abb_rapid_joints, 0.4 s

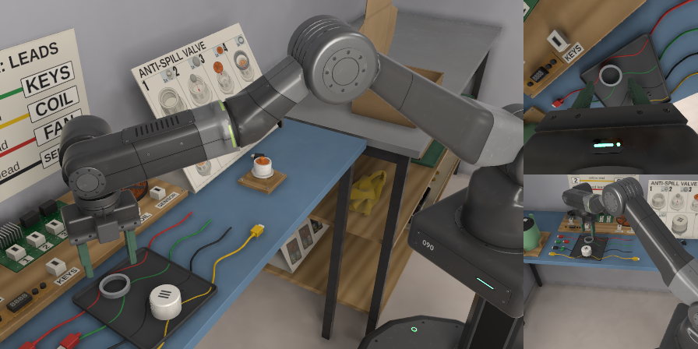R joints 19 70 32 0 78 -102, 730 -305 64, 0 0 -100, -99 12 0, 62. Torso joints 442. Camera 894 355 644, -49 -68 -54, -82 58 1
MoveAbsJ [19.4,70.5,31.6,0.0,77.6,-102.4], vmax, fine, tool0;
g_MoveTo 61.6;
Set_torso [441.8];

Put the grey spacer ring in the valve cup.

MoveAbsJ [19.3,72.8,32.4,0.0,74.6,-102.4], vmax, fine, tool0;
